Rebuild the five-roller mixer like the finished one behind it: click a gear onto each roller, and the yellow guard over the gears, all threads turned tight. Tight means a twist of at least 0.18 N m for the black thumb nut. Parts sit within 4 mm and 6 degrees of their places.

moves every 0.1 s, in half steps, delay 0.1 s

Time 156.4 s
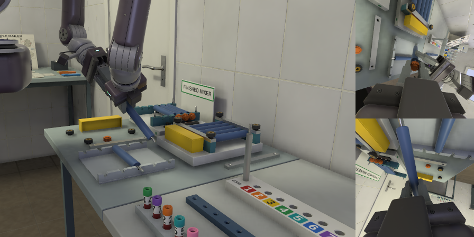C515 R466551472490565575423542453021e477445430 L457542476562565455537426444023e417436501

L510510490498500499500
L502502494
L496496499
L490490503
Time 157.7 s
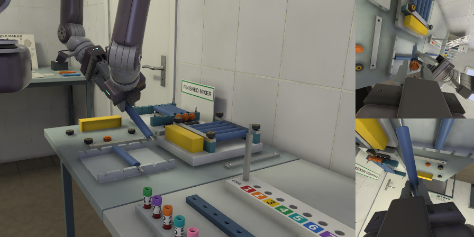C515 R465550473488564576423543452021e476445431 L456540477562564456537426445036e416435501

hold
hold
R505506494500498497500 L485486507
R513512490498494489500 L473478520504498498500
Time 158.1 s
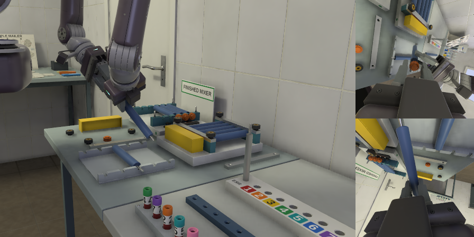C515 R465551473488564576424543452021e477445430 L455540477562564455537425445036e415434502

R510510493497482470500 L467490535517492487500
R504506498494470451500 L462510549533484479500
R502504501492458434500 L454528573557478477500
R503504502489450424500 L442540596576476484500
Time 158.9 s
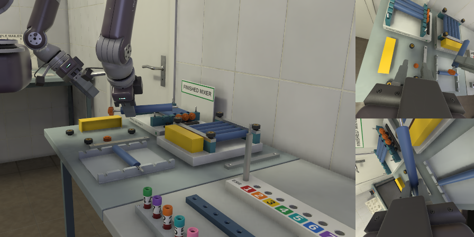C515 R469555474511577563524559423021e467441440 L429554511556581520550486415036e408440507

R513504532472440427500 L400552568479480582500
R516504542469440430500 L418540551465478571500
R520504554465438432500 L442524534466482552500
R524502565463436433500 L464512518473488533500
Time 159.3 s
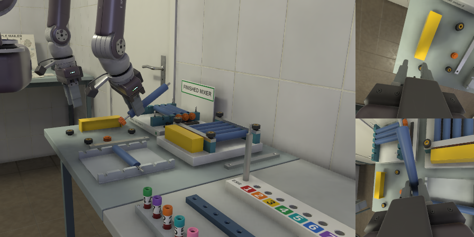C515 R473556483526581552578514439021e456440450 L411563523507600505564500423036e405436517

R527500577460436433500 L482506507485494517500
R532500588458438436500 L494500501
R533500597457442444500
R534500599460448450500
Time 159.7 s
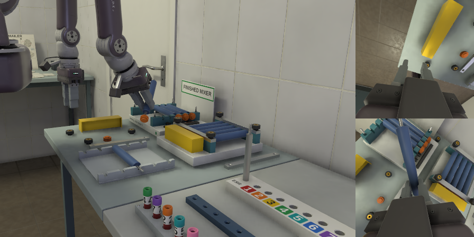C515 R479557499540581543592466479021e449443457 L409563524499600499566500425036e405437520

R532498601462452457500
R532498601466458462500
R530502594469462467500
R525514578476470472500
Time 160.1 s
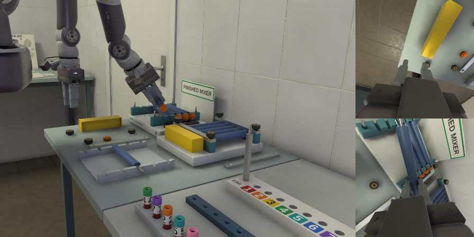C515 R487559523551579534575440527021e443456467 L409563524500600499566500425036e405437520

R520526557483478480500
R513534530491488488500
R506534509498494493500
R502518501
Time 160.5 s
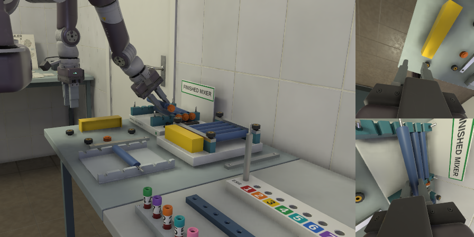C515 R490565532555577532566436540021e442466471 L409563524500600499566499425036e405437520

R501504498
hold
R501498496
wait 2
R501498496 L501500496
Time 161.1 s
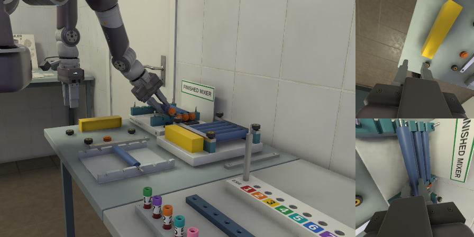C515 R490567532555577533565436540021e442469471 L409563524500600499566499425036e405437520

hold
R499496494
hold
hold
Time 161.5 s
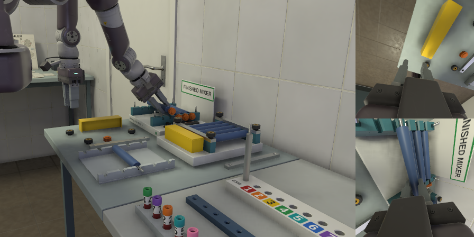C515 R490567531555577533565436540021e442468471 L409564524500600499566499425036e406437520

R500498497
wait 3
R498500499
R498504499500500503500
R498508496
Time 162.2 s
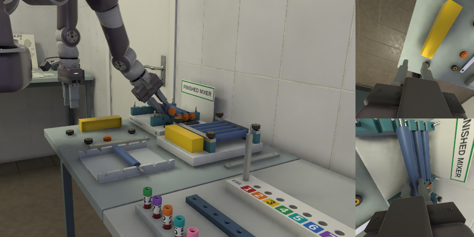C515 R490567532555577533566436540021e443469471 L409564524500600499566499425036e406437520

R498510496
R500508497
R500508497
R500508497
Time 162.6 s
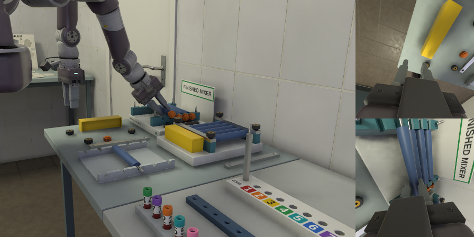C515 R490570532554577533566437540021e443471471 L409564524500600499566499425036e406437520

R500508497
R498510496
R498510496
R500508497
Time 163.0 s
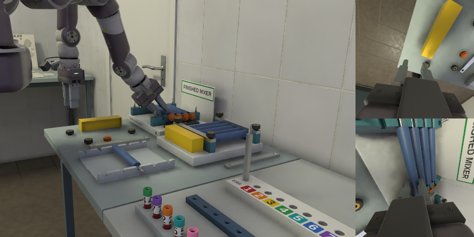C515 R490573532554577532566437540021e443474472 L409564524500600499566499425036e406437520

R500506497
hold
hold
R498500496500500500510
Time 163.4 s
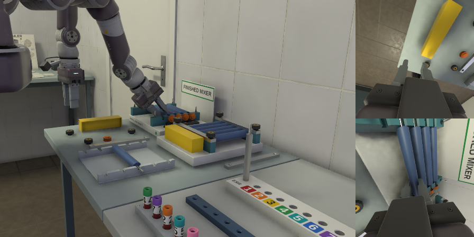C515 R490573532555577533566436540021e443474472 L409564524500600499566499425036e406437520

R498498496500500500509
hold
R498496496
hold
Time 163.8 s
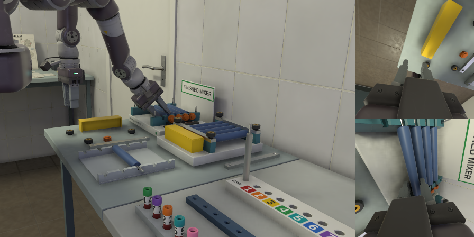C515 R490573531555577533566436540030e443474472 L409564524500600499566499425036e406437520

hold
hold
R490478493
R484458488
R487436488
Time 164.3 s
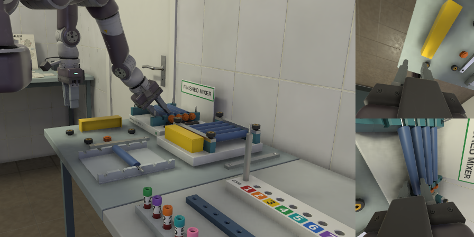C515 R488570531555577533566436540030e442469472 L409564524500600499566499425036e406437520

R495428484499500502505 L500498493499500502500
R495444464495502506500 L513500482494500511500
R492468437493502512500 L528504469488500523500
R488490404490500517500 L551506448482500534500
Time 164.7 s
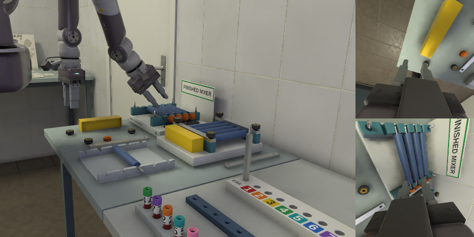C515 R487559527553578532567438541035e441458469 L410564522496600497566500425036e407438519

R484508377486500522500 L569506429480500537500
R481516361484500525500 L587508420
R478516355481500529500 L597512420500500500500
R475514352481502529500 L595512428512500477500
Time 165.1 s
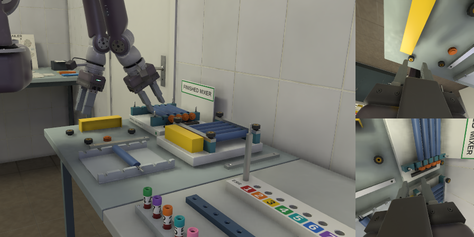C515 R483559500538589524576455547035e448444459 L428566508474596487565507424036e426446504

R474516349483502527500 L590512439519500461500
R474516349483500527500 L567520460517500463500
R475516352481500529500 L539532477512500474500
R477516359481500526500 L518540489505500486500
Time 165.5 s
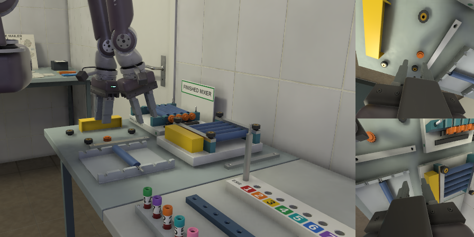C515 R478562470519597512583477551035e457439446 L444570497495600499566502425036e430448492

R477518366482500524500 L507540498
R478528389485502521500 L500524500
R482540417489502514500
R487546450494500508500
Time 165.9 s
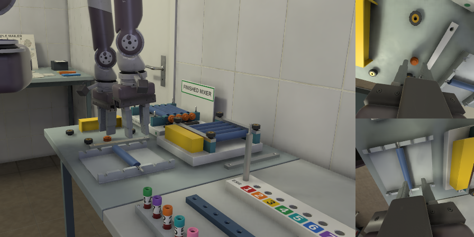C515 R475566447504600503585495552035e463439438 L446577496498600500566501425036e432452492

R491540478
R493524492 L497498500501500498500
hold
hold
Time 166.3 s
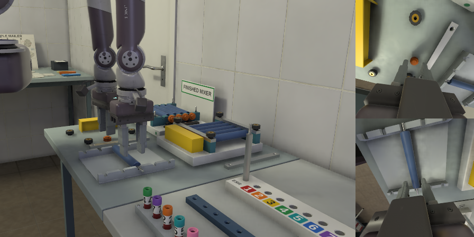C515 R474574441501600500586499552035e466447435 L446577496499600500566501425036e432452492

hold
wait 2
R496500502 L497498500
L496498502
hold
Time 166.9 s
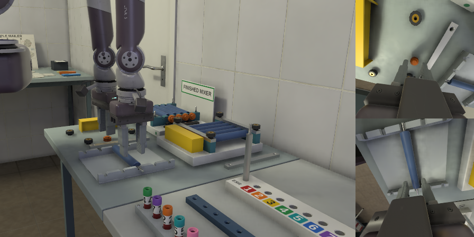C515 R474574441501600500586499552035e466447435 L446577496499600500566501425036e432452492

R497498500
hold
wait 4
R498506499499500502500 L500506500
R500512497 L500512500
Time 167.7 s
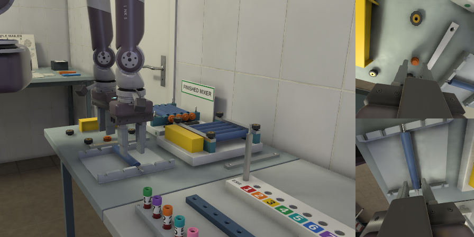C515 R473574441501600500586499552035e466448436 L445577496499600500566501425036e432453492

R500522497 L500518500
R498528499 L498522499
R497526498 L498522499498500499500
R497518498 L498516499
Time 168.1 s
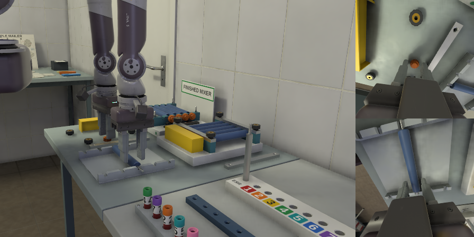C515 R474579441500600499586501552035e467452436 L446581496499600500566501425036e433456493

R498508499
L497500500
hold
R497498500500500500465 L498498499500498500464
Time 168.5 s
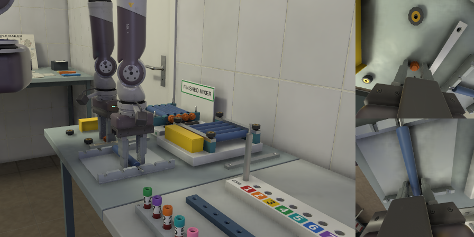C515 R474582441500600499586500552035e467455436 L446583496499600500566500425036e434458493

hold
R498500499
hold
hold
hold
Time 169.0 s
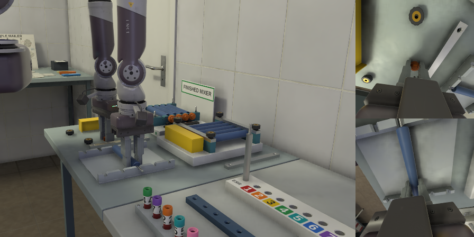C515 R474581441500600499585501552021e467455436 L446583496499600500566500425022e434458493

R498476499 L500480500501502498500
R497454500501502498500 L498460499504502495500
R495444504504512501500 L499438494507500488500
R494444505505522504500 L500424487510500480500
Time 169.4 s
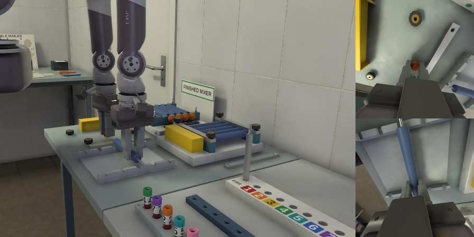C515 R474574441500600501587500548021e465447434 L446576496504600501566498425022e430450492

R493452510511538506500e496472492 L500414483503500470500e403436473
R493470520516560509500e471484461 L501406476485500459500e447418508
R494484528520574513500e454506448 L503400470464504454500
R493486530521584518500e465508457 L503394465450508450500
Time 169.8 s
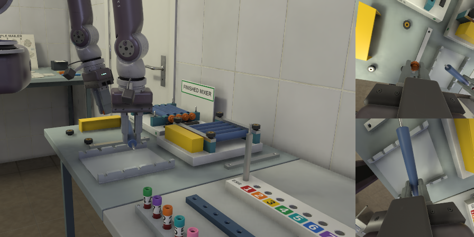C515 R472567444497599510599501517021e461442430 L446558492528596496563478425022e417438490

R492482534523592522500e479504467 L503390465446508448500
R491482536523594527500e492502484 L500404470452506454500e441478546
R491482533523592532500e495504479 L499428474462506464500e463498523
R492480531523590537500 L507460478474504478500
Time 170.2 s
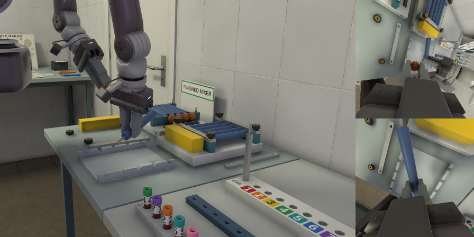C515 R471564452494595530585521452021e456443423 L447537485557574463544435438022e407427501

R493480532521588543500 L517488480485502487500
R493484532522586548500 L523512482
R493484532519584551500 L521518485
R492482531518580556500 L510510490
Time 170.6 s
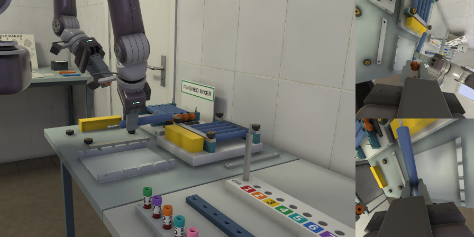C515 R470560459490586550527550418021e457444420 L451536481562565456538426444022e408430503

R490480530518578560500
R490480530517574565500
R490480530517568565500
R490480527514558558500
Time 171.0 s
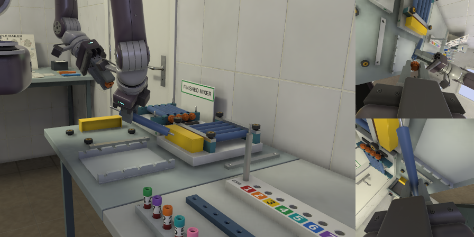C515 R468556467487572568447553434021e463447421 L452537480562565456538426444022e409431502

R488478523511544546500
R480476520507526528500
R478478516503510510500
R484486508 L497498500
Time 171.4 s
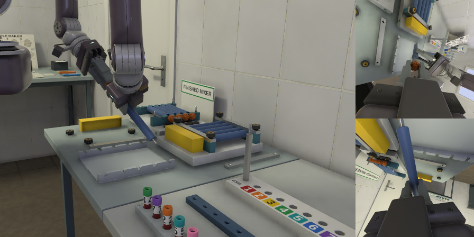C515 R466552472488565575423542451021e463446422 L452537480562565456538426444022e409431502

hold
hold
hold
hold
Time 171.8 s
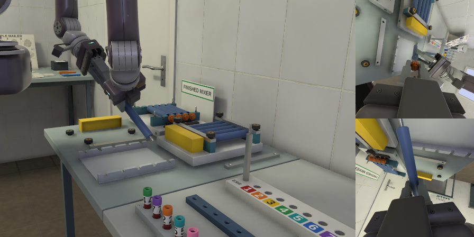C515 R465551472488565575423541452021e462445423 L452537480562565456538426444022e409431503

hold
hold
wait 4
L504506491498500499500
L510512483
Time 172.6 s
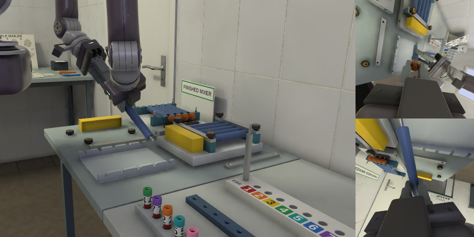C515 R465551472488565575423542452021e462445423 L453537480562564456538426445022e410432502

L512510484
L508508489
L506508492
L508506493
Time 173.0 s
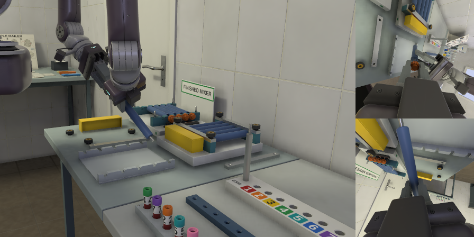C515 R465551472488565575423542451021e462445423 L455540477562564455538425445022e413435501

R498498499
L500500497
hold
hold
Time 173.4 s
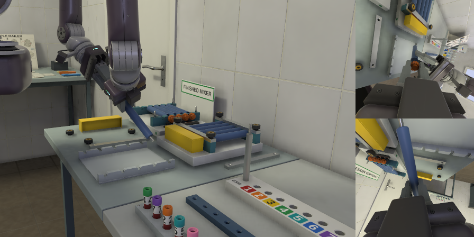C515 R465551472488565575423542452021e462445422 L456540477562564455537425445022e414435500

L504504495
L510512490
L514514488
L517516487
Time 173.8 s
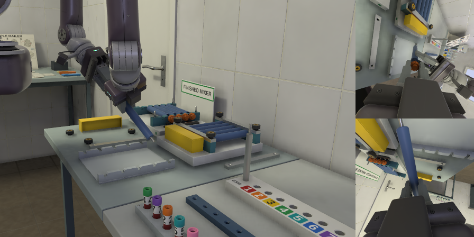C515 R465552471489566574423541451021e462445422 L457542476562564456537425445022e416436500

L514514488
L510510490
R487490508506498502500 L502502494
L496496499
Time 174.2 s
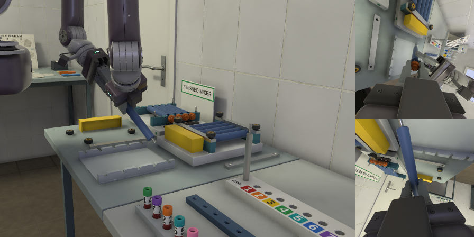C515 R466552471489566574423541452021e462445422 L457542476563564456537425445022e416437499

L493492502
L489490504
L492490504
hold
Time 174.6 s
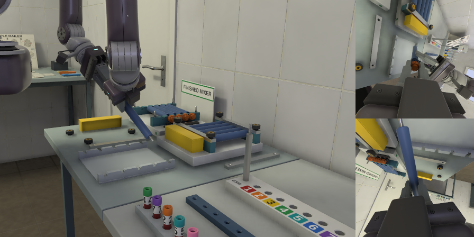C515 R464551472488565575423542452021e462445422 L456541476562565456538426445022e414435500

hold
hold
L496496499498500499514
L497496500
L498498499
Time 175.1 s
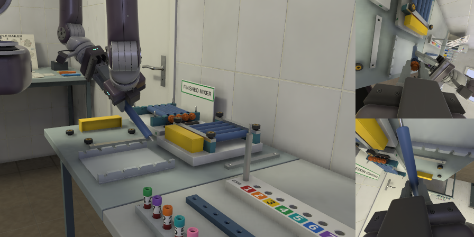C515 R465551472488565575423541452021e462445422 L456541476562565456538426445035e414435500

hold
L498500499
L498500499
hold
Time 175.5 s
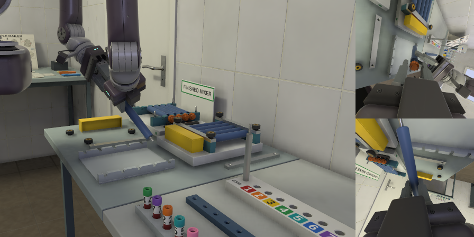C515 R465551472488565575423542452021e462445422 L456541476562564455537425445036e414435500

hold
R505506496498498496500 L487488508
R512514497496492492500 L475478517504500498500
R511512508489480482500 L470484527520500497500
R508506523479468467500 L468498533538500496500
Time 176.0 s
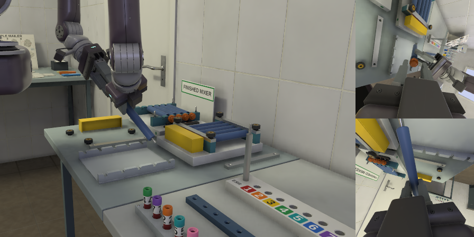C515 R466553472487567573427543447021e462446424 L453538479563565457537427443036e410432501

R508506536472454454500 L456510550561500498500
R510508544466442448500 L441516566575502506500
R510508547462432450500 L422522582576502521500e444478458
R511508546460428456500 L411524591567502537500e444482468
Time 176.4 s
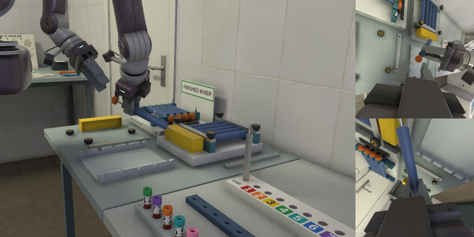C515 R469555480489585551470546416021e456441436 L442541491562578490536461415036e400427494

R513506540465434464500 L415522581542498541500
R511504536470440473500 L422520569520492540500
R511504533472442477500 L422520565510486540500
R514502538469432475500 L413520570499480542500
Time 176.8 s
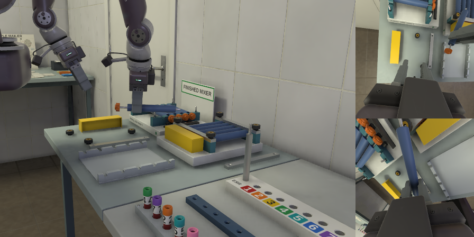C515 R471557489493597522524523406021e455441451 L425546509538592514544496410036e393425495

R518500543470422470500 L404522576488474540500
R522500554480416463500 L403522578480472537500
R524500562495414459500 L413518570477474531500
R522500564502414457500 L435512554482480521500
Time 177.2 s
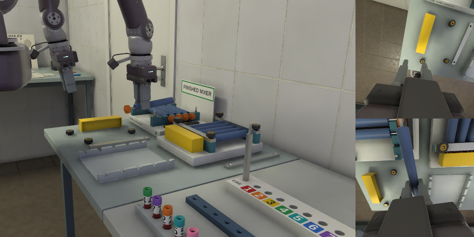C515 R474558499506600505570499429021e450446459 L408550522512599509557500418036e393425508

R522498564503416455500 L459506535489486514500
R521496563500416453500 L481500516496492509500
R518494560495420449500
R519494561489424447500
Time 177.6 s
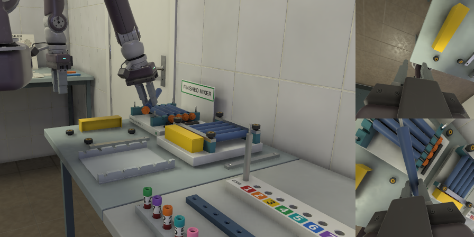C515 R479559515534592519594467492021e442452465 L398553530500600499566500425036e394426523

R519498559488432449500
R514514548489446457500
R511528533493462470500
R505536514496480482500e499544514 Le498500499
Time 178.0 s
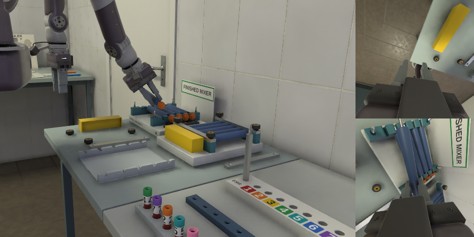C515 R483561527552580531571440535021e439462468 L398552531500600500566500425036e394426523

R502532501499492492500
R501518496 L498498496
hold
hold
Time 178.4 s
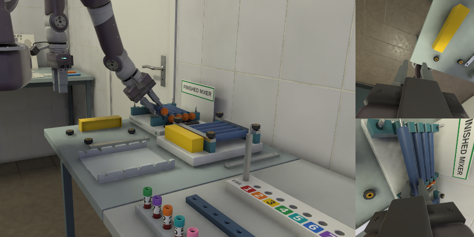C515 R483567529554577533566436541021e439467470 L398552530500600500566500425036e394426523

hold
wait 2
R501498496 L501498496
R502496494
hold
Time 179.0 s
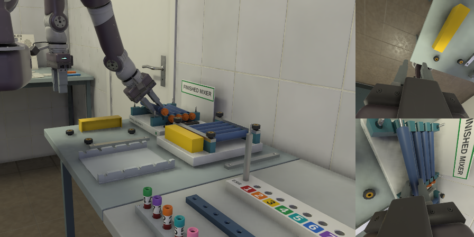C515 R483567528554577533566436540021e439467470 L398552530500600500566500425036e394426523

hold
hold
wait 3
R497500498502500501500
R497504498
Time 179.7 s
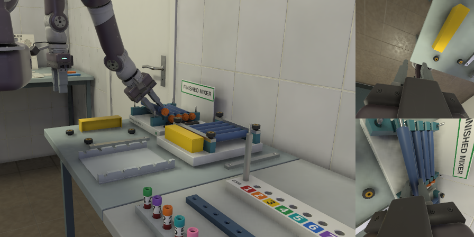C515 R484567528554577533566436540021e439466469 L398552530500600500566500425036e394426523

R497508498
R497510498
R498508499
R500508497
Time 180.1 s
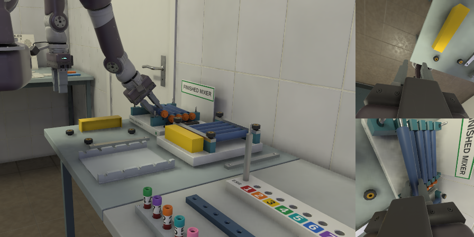C515 R483569528554577533566437540021e439468470 L398552530500600500566500425036e394426523

R498508496
R498510496
R500510497
R500508497
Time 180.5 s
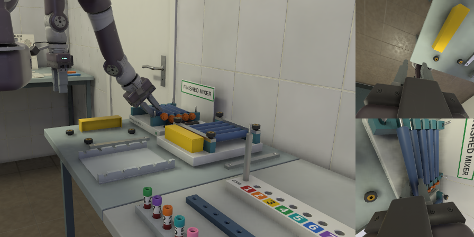C515 R483572528554577533566437540021e439471470 L398552530500600500566500425036e394426523

R500508497
R500508497
R500504497
hold
